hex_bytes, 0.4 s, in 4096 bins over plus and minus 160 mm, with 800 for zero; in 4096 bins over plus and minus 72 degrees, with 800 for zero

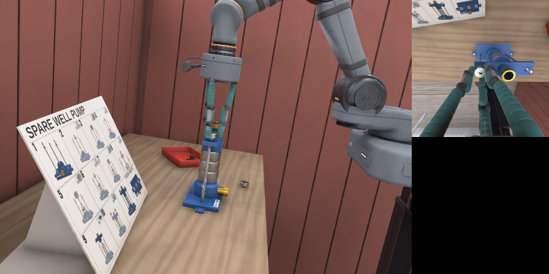R 42 195 903, 0 100 0, -56 0 83, 28. Base. Camera 410, 3 23 97, 99 -13 0

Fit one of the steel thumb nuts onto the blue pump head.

800800800800800956D17800800800
